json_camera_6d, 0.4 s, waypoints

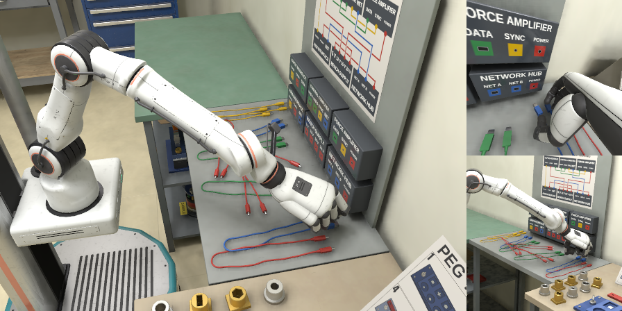R 218 143 1013, 27 52 81, 86 23 -44, 18, tips 24 39 155, 24 94 157, 9 61 105, -14 57 94, -30 55 85. Base. Camera 775, -3 -78 -62
{"arm": {"position": [0.218, 0.143, 1.013], "rotation": [0.420, -0.820, 0.388, 0.865, 0.233, -0.445], "gripper": 0.018, "thumb": [0.024, 0.039, 0.155], "index": [0.024, 0.094, 0.157], "middle": [0.009, 0.061, 0.105], "ring": [-0.014, 0.057, 0.094], "little": [-0.030, 0.055, 0.085]}, "base": [0.000, 0.000, 0.000]}

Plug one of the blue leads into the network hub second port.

{"arm": {"position": [0.234, 0.158, 1.035], "rotation": [0.418, -0.818, 0.395, 0.867, 0.230, -0.441], "gripper": 0.018, "thumb": [0.024, 0.038, 0.155], "index": [0.024, 0.094, 0.157], "middle": [0.009, 0.062, 0.105], "ring": [-0.014, 0.057, 0.094], "little": [-0.030, 0.055, 0.085]}, "base": [-0.001, 0.001, -0.001]}
